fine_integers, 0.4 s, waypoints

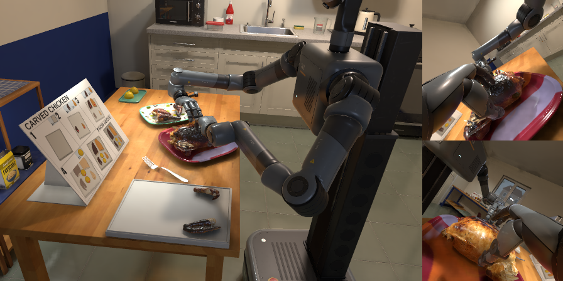R 495 -212 838, -27 59 -76, -24 72 65, 91, tips 17 -7 123, 29 101 125, 6 101 124, -17 100 121. L 447 -99 837, 12 -53 -84, -25 80 -54, 59, tips 17 -9 124, 27 -85 125, 6 -85 125, -16 -85 121. Base. Camera 501 996 1411, -6 -88 -48, -100 4 5
49518,-21203,83803,4745,-27506,-9974,9113,1661,-711,12325,2850,10051,12485,560,10053,12445,-1737,10014,12109,44685,-9864,83673,-4322,29437,-8808,5926,1663,-896,12365,2702,-8475,12459,560,-8470,12477,-1601,-8524,12143,0,0,0

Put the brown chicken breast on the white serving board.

49337,-20762,83501,4742,-27515,-9963,9087,1687,-628,12324,2833,9964,12484,560,10032,12447,-1757,10030,12099,44814,-10310,83003,-4332,29418,-8820,5943,1675,-982,12307,2717,-8513,12459,560,-8467,12480,-1650,-8564,12142,-3,0,6
